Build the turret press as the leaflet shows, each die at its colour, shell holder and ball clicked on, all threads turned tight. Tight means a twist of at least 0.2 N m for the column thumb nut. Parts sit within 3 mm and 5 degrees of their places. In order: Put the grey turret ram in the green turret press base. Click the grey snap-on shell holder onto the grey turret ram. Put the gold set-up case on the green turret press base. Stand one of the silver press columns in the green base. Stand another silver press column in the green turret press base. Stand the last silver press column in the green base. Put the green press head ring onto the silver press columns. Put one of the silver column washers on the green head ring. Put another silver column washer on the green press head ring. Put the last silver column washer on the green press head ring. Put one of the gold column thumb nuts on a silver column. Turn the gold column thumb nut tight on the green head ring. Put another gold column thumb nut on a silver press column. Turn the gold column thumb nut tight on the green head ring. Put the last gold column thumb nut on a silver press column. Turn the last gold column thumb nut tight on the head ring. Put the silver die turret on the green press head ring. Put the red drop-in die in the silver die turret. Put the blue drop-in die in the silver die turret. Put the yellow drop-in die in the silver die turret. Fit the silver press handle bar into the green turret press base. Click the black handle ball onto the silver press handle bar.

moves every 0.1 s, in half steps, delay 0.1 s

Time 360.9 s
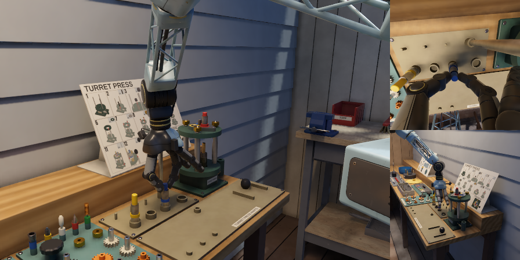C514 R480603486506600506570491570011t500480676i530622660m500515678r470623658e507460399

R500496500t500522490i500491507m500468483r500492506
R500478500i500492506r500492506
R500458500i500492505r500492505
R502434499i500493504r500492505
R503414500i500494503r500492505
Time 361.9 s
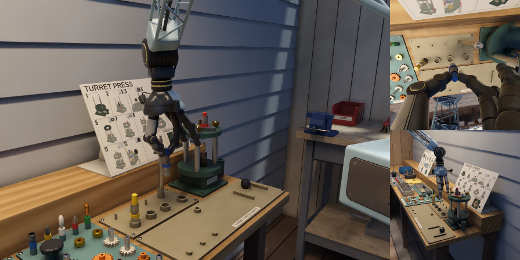C514 R481573489506600507570491570009t500482675i530599674m500514677r470599674e514443394

R528412566i500498501r500497501e528476532
R532420571e528484539
R533424572e528488542
R537430577500502500500e525496548
R537432582
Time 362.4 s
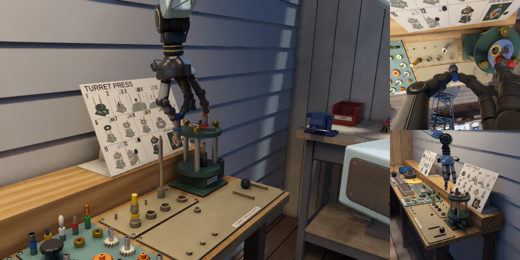C514 R489551506506600506570491571009t500482675i530596676m500514677r470594676e522437402

R538440586
R538446589
R540454592
R543466593500502500500
R540492585
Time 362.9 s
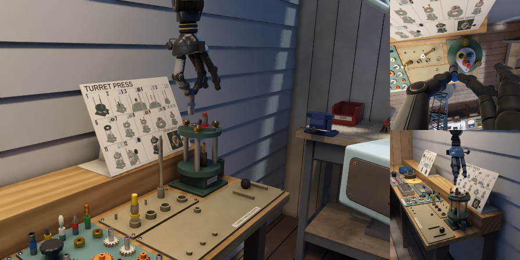C514 R499535529506600506571491570009t500482675i530596676m500514677r470594676e530439418

R533520572
R517538544
R507542517
R500530500501500502500e491514501
R500516497
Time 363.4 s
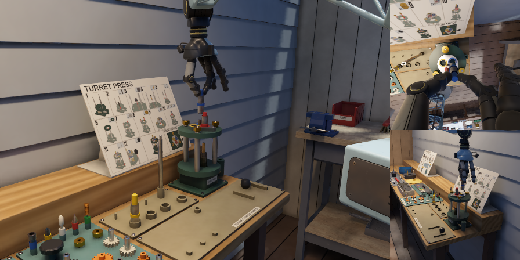C514 R506540545506600506572492569009t500482675i530596676m500514677r470594676e534449432

R499510498
R502506499
R502504499
hold
hold
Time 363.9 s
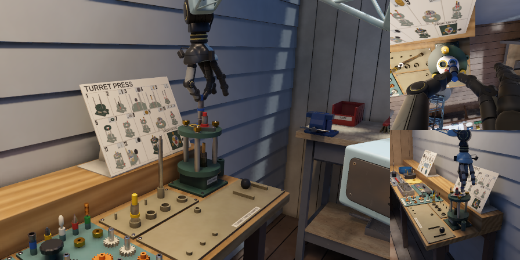C514 R506543545506600506572492569009t500482675i530596676m500514677r470594676e533450432

hold
R500508500
R498518501
R498522501
R500520500
R502516499
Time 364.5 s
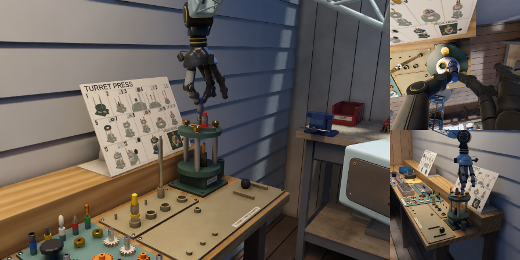C514 R506547545506600506572492569009t500482675i530596676m500514677r470594676e532451432

R502510499
hold
hold
hold
R501510502
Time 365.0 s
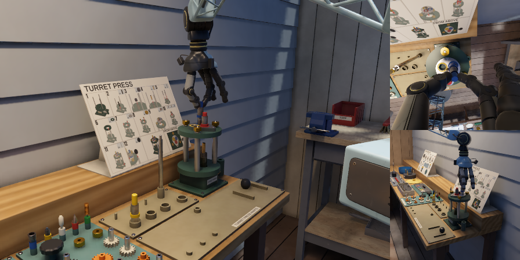C514 R506549545506600506572492569009t500482675i530596676m500514677r470594676e532452433

R501522502
R500528500
R500524500
R502516499
R502510499
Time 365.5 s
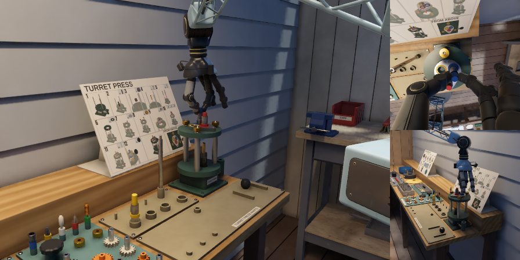C514 R506555545506600506572492569009t500482675i530596676m500514677r470594676e532454433

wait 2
Rt500511496m500483493
R500500500t500499500m500499500
Rm500501500
Rt500499500
hold
R500498500t500499500m500500499
R500482500t500495500i500502499m500504500r500502499
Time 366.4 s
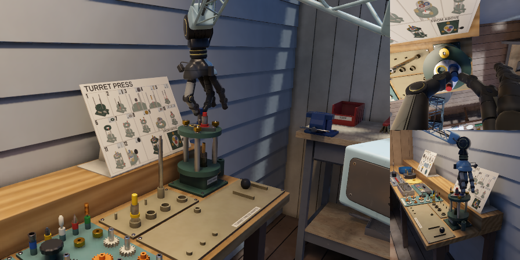C514 R506556545506600506572492569013t500480675i530596676m500517678r470594676e531455434

R500464500t500491500i500515492m500509500r500515492
R502452499i500517490m500509500r500520489
R499450496500498500500t500496500i500516490m500505500r500520488
R490462480500492500500i500512491r500517488
R479478461500486500500i500512490r500511491e486474463
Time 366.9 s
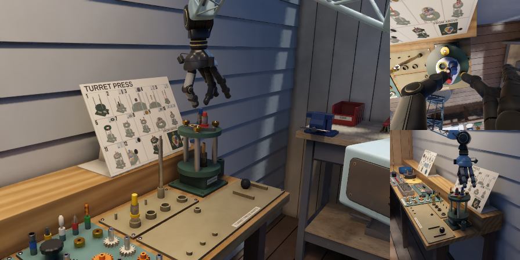C514 R506547544506600506571492570030t500472675i530611668m500525678r470612667e533450432

R468494439500478500500i500509492r500507494
R458504422499472498500i500506495r500504497
R454512413499470498500
R453516408500468500500
R453522408500466500500
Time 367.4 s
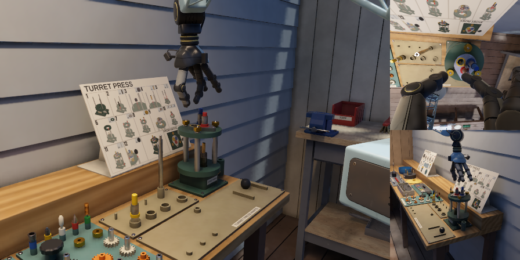C514 R497546528504600507555492583030t500472675i530624657m500525678r470625657e528441419

R453524408500468500500
R453528408499468498500
R454530410499468498500e486482446
R452536411500468500500e485486449
R454538413500468500500e487488455
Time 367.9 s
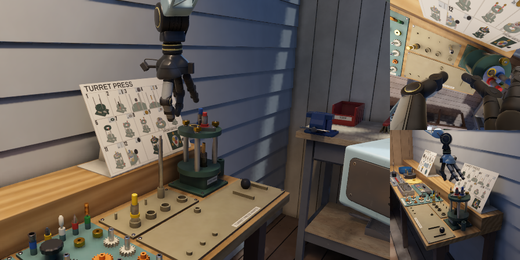C514 R484553503502600509527491596030t500472675i530624657m500525678r470625657e525433403

R456540413499468498500
R458544415499470498500
R457548417500470500500
R457552420498472501500
R461560422498472501500
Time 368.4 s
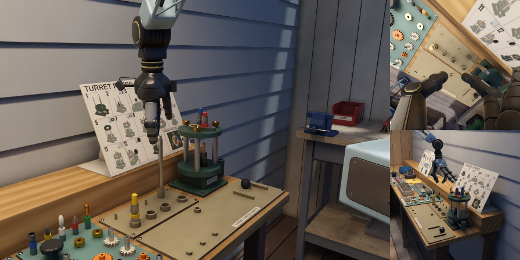C514 R472564480500600509498491600030t500472675i530624657m500525678r470625657e522431392

R463566428500474500500
R468570439500480500500
R476568453500484500500
R488560474498490501500e480530500
R496548488500496503500e485526503
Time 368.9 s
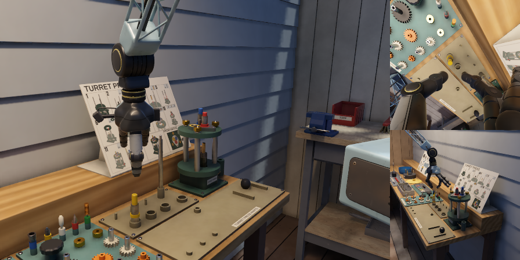C514 R462582463499600509477491597030t500472675i530624657m500525678r470625657e516437388

R499532496e492516506
R500520500
R500510500500500500500
R500506500
R500504500
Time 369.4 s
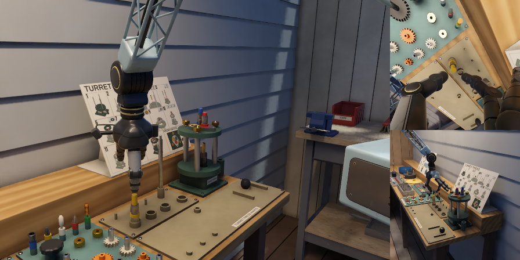C514 R461590461498600509475491596030t500472675i530624657m500525678r470625657e513441389

hold
hold
hold
R502512499
R503524500
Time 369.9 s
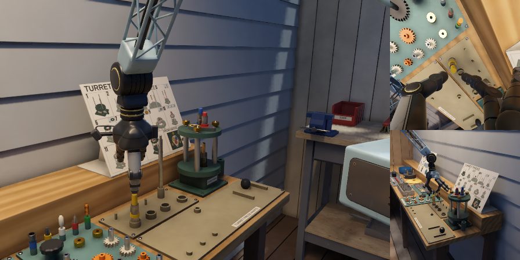C514 R461591461498600509475491596030t500472675i530624657m500525678r470625657e513442389

R503534500
R501534502
R500530500
R500522500
R500516500
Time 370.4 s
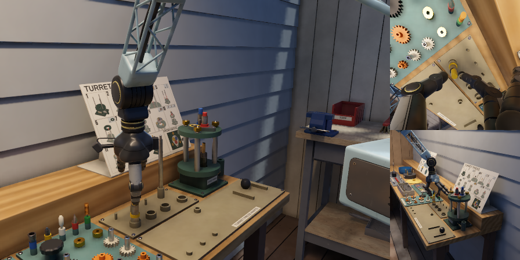C514 R461599461498600508475491596030t500472675i530624657m500525678r470625657e511446392

R500508500
R500504500
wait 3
Rt500503500m500497500
Rt500504500m500496500
Rm500496500
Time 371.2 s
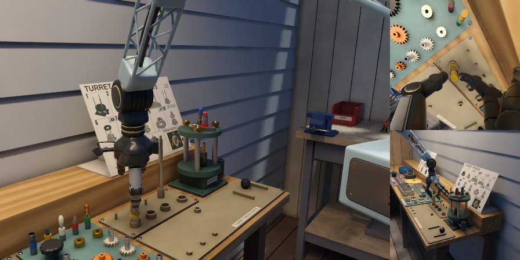C514 R461601461498600509475491596029t500472675i530624657m500525678r470625657e510448392

Rt500504500m500496500
Rt500504500m500496500
Rt500504500m500496500
Rt500504500m500496500
Rt500504500m500496500
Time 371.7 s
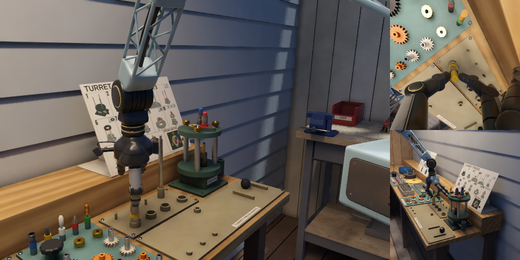C514 R461601461498600509475491596015t500479675i530624657m500518678r470625657e510448392

Rt500504500m500496500
Rt500502499m500495498
Rt500510496i500495504m500482492r500497503
Rt500518492i500493506m500471485r500493506
R500490500t500521490i500493506m500468483r500492507
R500472500t500522490i500492506r500492506
R501448502i500492506r500492506
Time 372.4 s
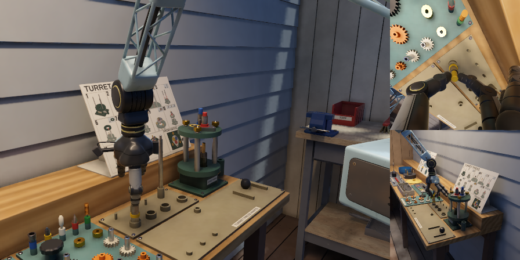C514 R461601461498600509475491596009t500481675i530619662m500514677r470619662e511448392

R502428503i500492506r500492506
R508416514500498500500t500521491i500492505r500492505
R518410531i500492505r500493505
R527410550i500493504r500496502
R531416559i500493504r500496502e533464518
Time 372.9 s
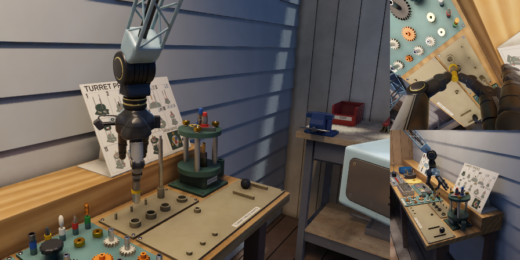C514 R463582465497600509474491596009t500482675i530606671m500514677r470607671e517436390

R534426567499498498500r500500499e530472525
R537432572e530478530
R539436578500498500500i500497501e530480535
R542440578500498500500e530484538
R542442581500498500500i500497501e529490540
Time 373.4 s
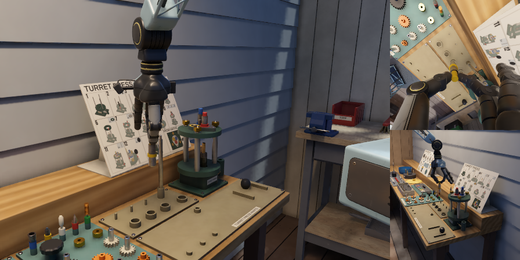C514 R472562483497600508473491596009t500482675i530599675m500514677r470601675e526428397

R541446584500498500500i500496501e528494542
R541448584500498500500e526498543
R543452583500498500500e525500544
R544454584500498500500
R545456586500498500500
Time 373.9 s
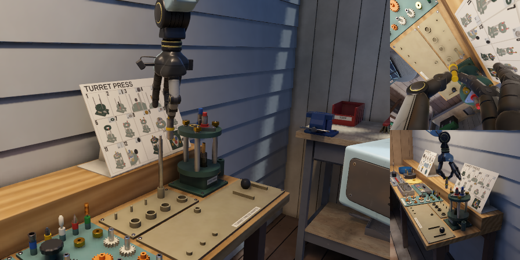C514 R484548505497600508471491595009t500482675i530594676m500514677r470601674e534427408

R545460589500496500500
R545462589
R544468584
R542474578501498502500
R533490562
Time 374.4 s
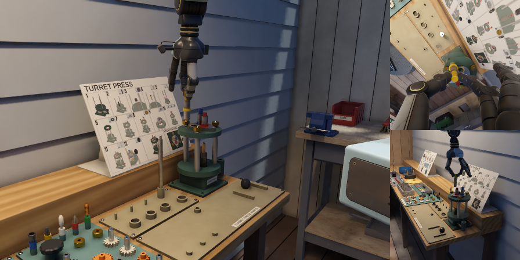C514 R496538528497600508469492595009t500482675i530594676m500514677r470601674e541430422

R518510539
R507524517502500499500
R501520504
R502510499
R502506499
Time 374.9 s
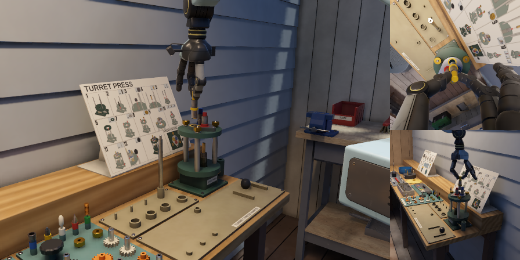C514 R501540537497600508468491594009t500482675i530594676m500514677r470601674e543435430

R500506500
hold
hold
R502498499
hold
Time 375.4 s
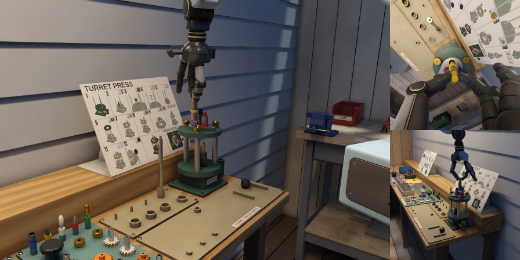C514 R501542537497600509468491594009t500482675i530594676m500514677r470601674e543435430

hold
hold
R502508499e493506500
R502516499497500500500e492512503
R500522500
R501520502
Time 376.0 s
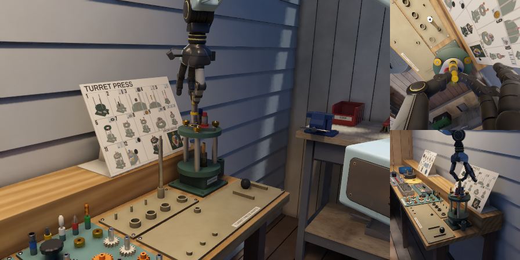C514 R501544537497600508468492594009t500482675i530594676m500514677r470601674e542437430

R502514499
R502508499
hold
hold
R500498500
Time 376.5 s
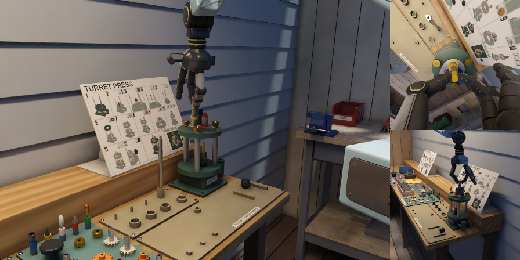C514 R501547537497600507468492594009t500482675i530594676m500514677r470601674e541438431

hold
hold
R500506500
R502516499
R502526499
R500526500
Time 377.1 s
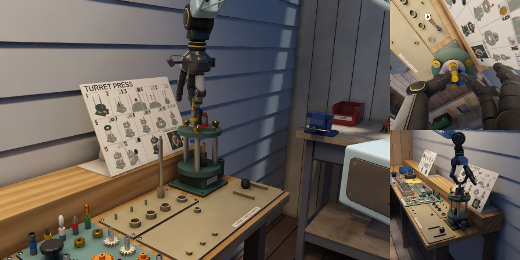C514 R501550537497600508468492594009t500482675i530594676m500514677r470601674e541439431

R500520500
R500512500
hold
R500502500
R500502500
hold
Rt500520491m500471486r500506497
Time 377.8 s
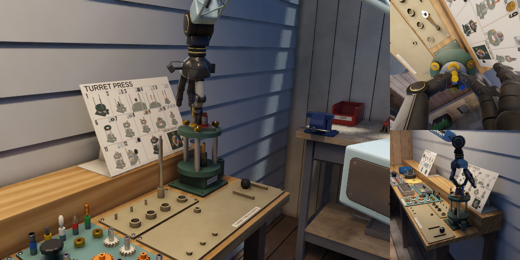C514 R501554537497600508468492594009t500482675i530594676m500514677r470601674e540441432

Rt500510496m500485494r500503498
R500500500t500499500m500499500r500499500
Rm500501500r500496502
Rt500499500r500495503
Rr500497502
Rt500498500i500504498m500502500r500500501
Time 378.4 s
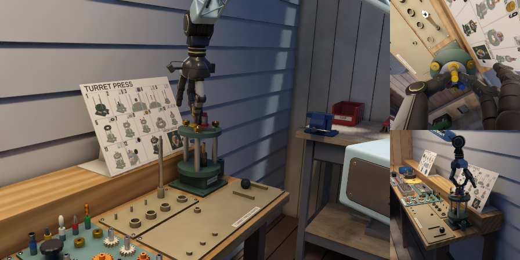C514 R501554537497600508468492594013t500480675i530594676m500517678r470601674e540441432

R500490500t500494500i500509496m500506500r500507496
R500472500t500492500i500519490m500509500r500513492
R500456500t500494500i500518490m500507500r500517488
R502450499t500498500i500516490m500503500r500513491
R496462495500492500500i500513490
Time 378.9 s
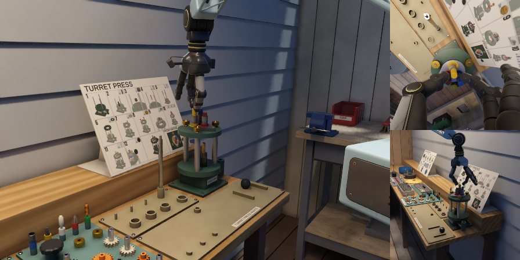C514 R501549537497600508468492594027t500474675i530610668m500524678r470610669e541438431

R489478488500480500500i500509492r500505496
R481492477500464500500i500506495r500506494
R475504469500448500500r500507494
R466512460500436500500i500502499e505488494
R460518455500426500500e502492496
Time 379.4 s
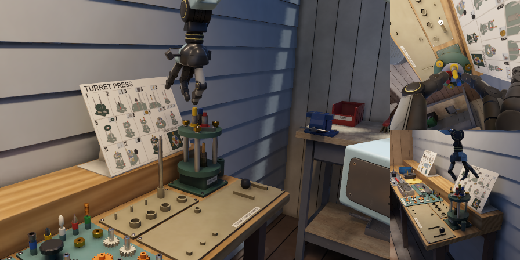C514 R497544533495600507445491583028t500473675i530624657m500525678r470621660e544434429

R455524451500422500500
R456526453500422500500
R459528453498422501500i500501499
R459532453498420501500
R459534453500422500500
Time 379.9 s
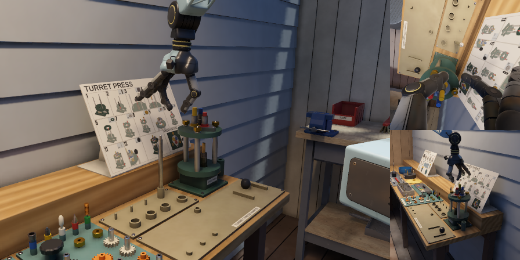C514 R485550520492600502404491526028t500473675i530623658m500525678r470625657e545432429

R459536453500426500500i500502498
R463538460498434501500
R472538468500448503500e493518510
R481540481500466503500
R492546489
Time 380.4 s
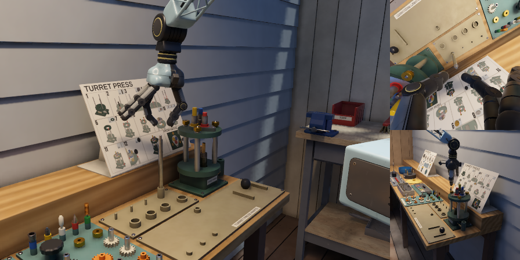C514 R475560510492600497408491463028t500473675i530623659m500525678r470625657e545436432

R499550498500496500500
R501548502
R500536500
R499522498
R502512499
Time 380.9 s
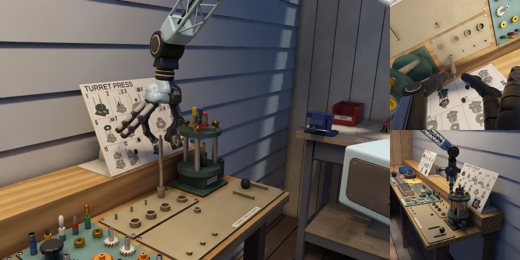C514 R474572508492600496410491456028t500473675i530623659m500525678r470625657e543442435

R502508499
R500506500
R500504500
hold
hold
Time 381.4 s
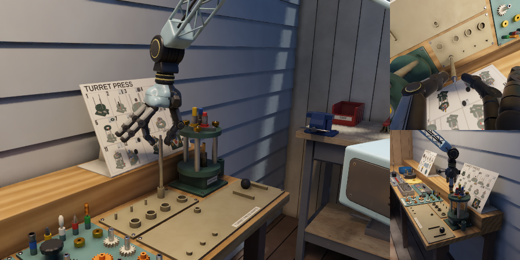C514 R474574508492600496410491457028t500473675i530623659m500525678r470625657e542443436

R500502500t500499500i500502498m500501500
R500520500t500501500m500498500
R503538500t500504499i500499500m500494498r500498502
R503544500t500500501i500502498m500499500r500500499
R500536500t500503499i500502498m500496499r500499501
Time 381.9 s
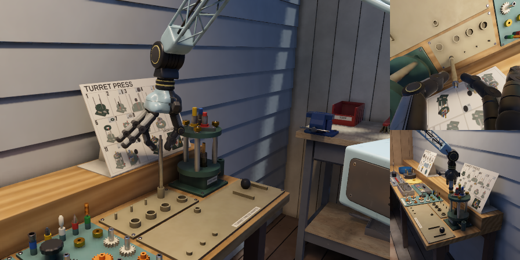C514 R474580508492600496410491457023t500475675i530620661m500522677r470624658e542445437

R500524500t500499501i500505496m500503502r500502498
R500514500i500505496m500502501r500504496
Rm500503501r500503497
R502500499r500503497
hold
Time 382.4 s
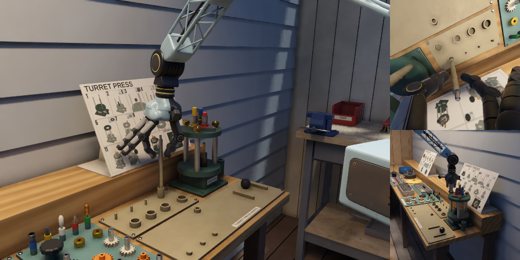C514 R474584508491600496410491457026t500474676i530623658m500524678r470622659e541449439

Ri500502498r500504496
Rt500502500m500498500r500503497
Rt500505500m500495500
Rt500505500i500502498
Rt500505500m500495500r500503497
Rt500505500m500495500
Rt500505500m500495500
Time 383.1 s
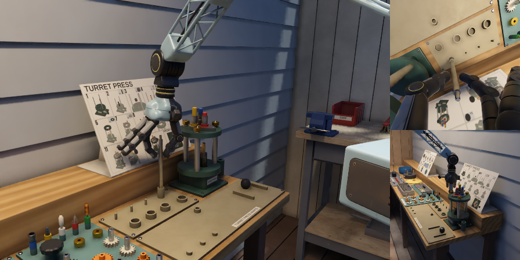C514 R474584508491600496410491457017t500479676i530622659m500519678r470621660e541449439

Rt500505500m500495500
Rt500501500m500499500
Rt500508497i500501499m500487495r500502498
Rt500516492i500497502m500475487r500499501
R501496502t500522489i500493505m500466481r500495504
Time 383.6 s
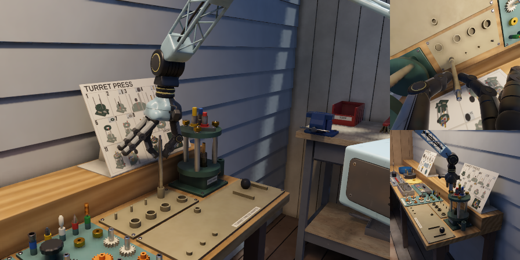C514 R474584508491600496410491457009t500482676i530621660m500515678r470620661e541449439

R500480500i500492506m500468482r500493505
R500456500t500522490i500495504m500468483r500492506
R500430500i500498501r500492506e509462481
R502412499r500492505e512454476
R500398500t500521490i500499500r500495503e517450475
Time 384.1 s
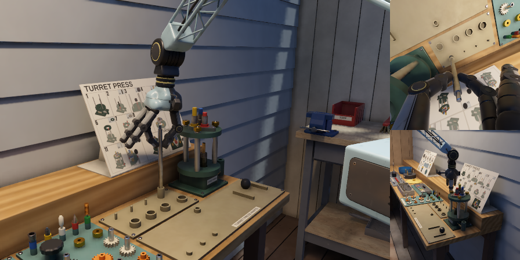C514 R474574508491600496410491457007t500484675i530609670m500514677r470610669e542444436

R500390500i500495503r500498501e520452476
R501386502498502501500i500493504r500496502e522454476
R505386504498504501500
R511388512499506498500i500495503r500495502
R520390520499512498500i500496502r500496502
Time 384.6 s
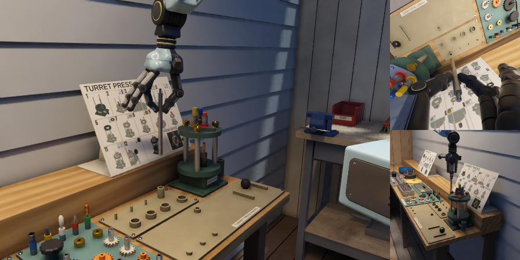C514 R475545509490599496410490458007t500484675i530602673m500514677r470603673e548431430

R530396530499518498500i500496502r500495502
R540402538500522500500i500498501r500495502
R550412548500526500500i500498501
R557422555499532498500r500497501
R560434562499536498500
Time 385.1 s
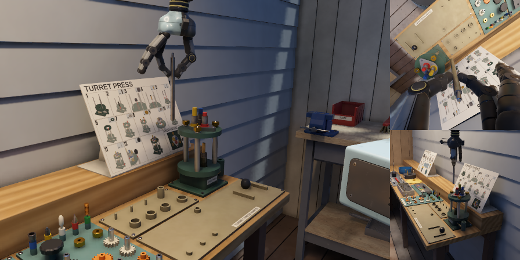C514 R485519518490600498403490477007t500484675i530598675m500514677r470596675e555423427

R564448564500538500500
R567462565500538500500e517504520
R568474567500538500500e514510522
R566488566500538500500e513514528
R567502565500538500500e515518531
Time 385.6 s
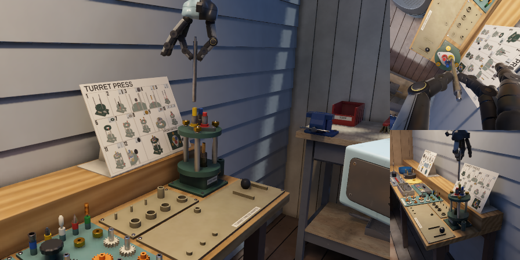C514 R502508536490600501401490512007t500484675i530598675m500514677r470595676e561423432

R567518565500538500500e515524534
R564532564500536500500e512528536
R562552561502534499500
R556572556502532499500
R545588541500526500500
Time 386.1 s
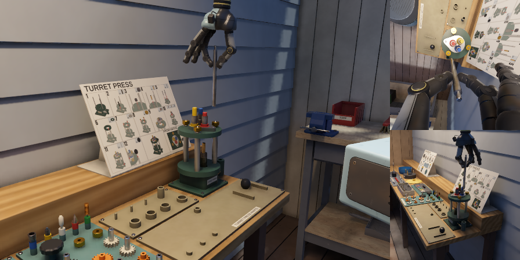C514 R520517553491600504411491544007t500484675i530598675m500514677r470595676e564430441

R532598531501518502500
R519606516503510500500
R508608507
R501602502
R502594499500500500500e485534513
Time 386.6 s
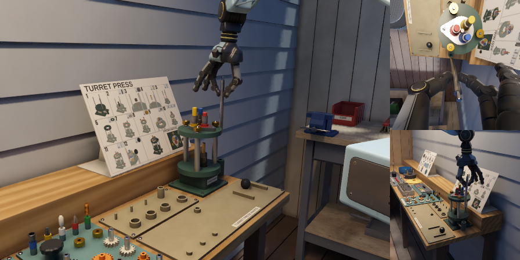C514 R526545559492600505417490555007t500484675i530598675m500514677r470595676e564440449

R500572497
R499552498
R499530498
R502518499
R500508500
